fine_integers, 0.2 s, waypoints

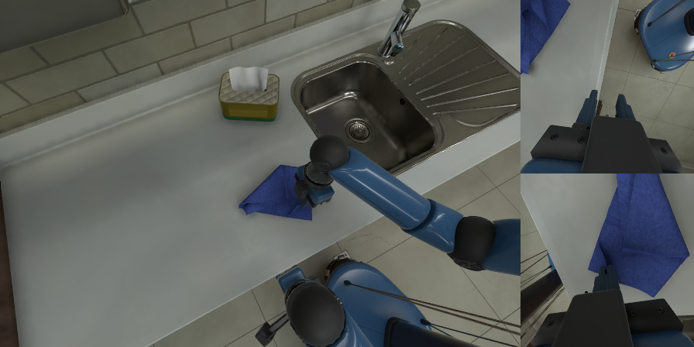R 513 -281 43, 0 16 -99, 67 -73 -12, 2. L 497 -64 81, 7 -11 -99, -72 68 -12, 36. Camera 577 -65 698, 11 -36 -93, -95 -31 1
51279,-28145,4278,-27892,-10705,-807,231,49699,-6427,8062,-12307,28637,-1960,3568

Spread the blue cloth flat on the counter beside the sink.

54382,-30700,5805,-25504,-1761,-1741,61,49107,-12501,6973,-13251,28247,-1352,3658
